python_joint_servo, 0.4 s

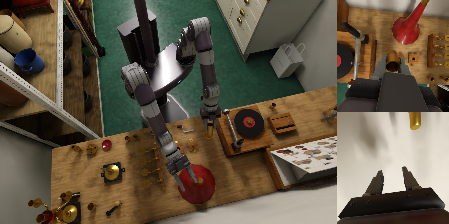R joints 11 23 12 98 -9 -23 2, 663 -297 384, 93 -12 -34, 10 99 -8, 52. L joints -23 23 0 109 13 18 -19, 511 -18 292, 44 -26 -86, -51 -86 0, 37. Torso joints 720. Base. Camera 677 -363 1289, -34 21 -92, 60 79 -5
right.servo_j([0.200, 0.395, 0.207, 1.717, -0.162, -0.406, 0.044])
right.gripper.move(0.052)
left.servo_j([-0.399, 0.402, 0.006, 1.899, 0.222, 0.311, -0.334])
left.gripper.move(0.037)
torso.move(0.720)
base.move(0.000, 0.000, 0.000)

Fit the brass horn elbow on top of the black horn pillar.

right.servo_j([0.200, 0.395, 0.206, 1.718, -0.161, -0.405, 0.042])
left.servo_j([-0.205, 0.441, -0.048, 1.726, 0.388, 0.485, -0.580])
left.gripper.move(0.026)
